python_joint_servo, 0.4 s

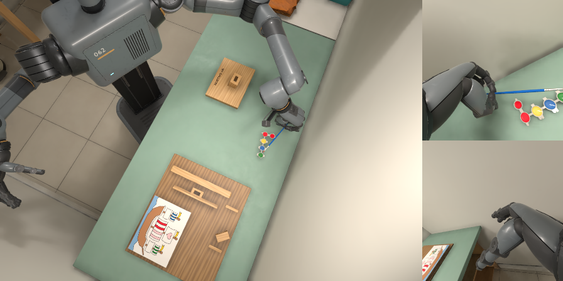R joints -48 7 65 134 -99 52 -140, 283 -505 911, 82 29 -49, 33 -94 -1, 96, tips 17 -13 122, 29 106 124, 6 107 125, -18 107 121. L joints 51 66 -39 89 -133 83 -115, 644 318 835, 0 0 -100, -80 -60 0, 0, tips 17 -38 107, 24 -50 109, 6 -44 69, -13 -41 61. Torso joints 508. Camera 675 -83 1654, -19 17 -97, 63 78 1
right.servo_j([-0.831, 0.114, 1.127, 2.342, -1.725, 0.908, -2.444])
right.gripper.move(0.096)
right.move_thumb(0.017, -0.013, 0.122)
right.move_index(0.029, 0.106, 0.124)
right.move_middle(0.006, 0.107, 0.125)
right.move_ring(-0.018, 0.107, 0.121)
left.servo_j([0.888, 1.160, -0.688, 1.554, -2.330, 1.445, -2.007])
left.gripper.move(0.000)
left.move_thumb(0.017, -0.038, 0.107)
left.move_index(0.024, -0.050, 0.109)
left.move_middle(0.006, -0.044, 0.069)
left.move_ring(-0.013, -0.041, 0.061)
torso.move(0.508)

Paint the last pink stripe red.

right.servo_j([-0.831, 0.115, 1.128, 2.342, -1.725, 0.908, -2.444])
left.servo_j([0.787, 1.209, -0.603, 1.648, -2.239, 1.467, -1.917])
left.move_thumb(0.018, -0.041, 0.106)
left.move_index(0.024, -0.046, 0.106)
left.move_ring(-0.013, -0.041, 0.062)
